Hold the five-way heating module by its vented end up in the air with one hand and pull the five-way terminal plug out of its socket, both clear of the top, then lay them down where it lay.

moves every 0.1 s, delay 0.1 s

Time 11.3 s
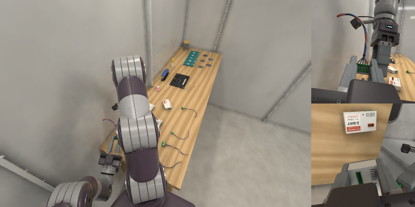C546 R466673357486595473492472404050e482560334 L453662344514472595599511488025e447613267

R505507517504491500500 L499499505497500500500
R509513532507484499500 L497502514491499500500
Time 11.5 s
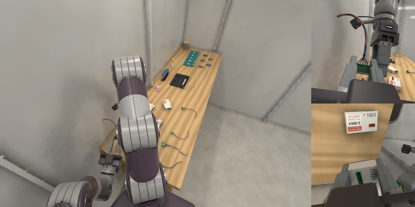C546 R467674359487596474497474404050e482562336 L453662344514473595599511488025e447612267

R512518546510478499500 L497504521484498500500
R513521553511475499500 L501507522478497499500
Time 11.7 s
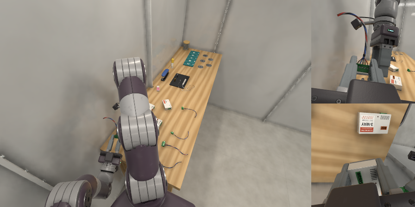C546 R469677368491597478510479403050e482567341 L452663349513481597599510488025e447608267

R514520555512474498500 L504511517474496499500
R515519555512473498500 L506513512473497500500
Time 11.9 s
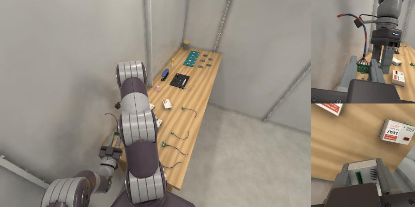C546 R472683379496599484529486405050e482574345 L453665353511498599599507489025e449601267

R514518553512475499500 L508513508473497500500
R510522542510480499500 L509514505473496499500
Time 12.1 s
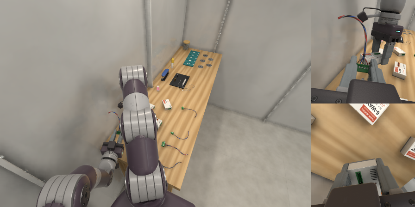C546 R475687392499600491548493412050e483581350 L454668356509518598599505490025e451595267

R507526529507486499500 L511515504473496499500
R504527514504493499500 L510515502474497500500
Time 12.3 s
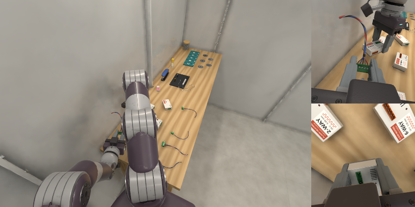C546 R477693400500600497559497420050e483587353 L456672357506537593600503493025e453590266

R501525504 L510513501475498500500
R500516499 L508509499481498499500
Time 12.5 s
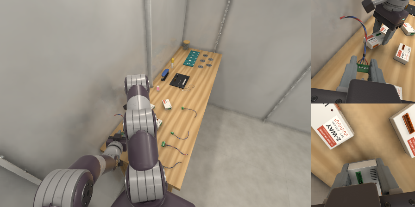C546 R477700403501600499562499422050e483592355 L458676358504558581600501495025e455588267

R501507498 L506505498488498499500
R501501498 L503502498494499500500
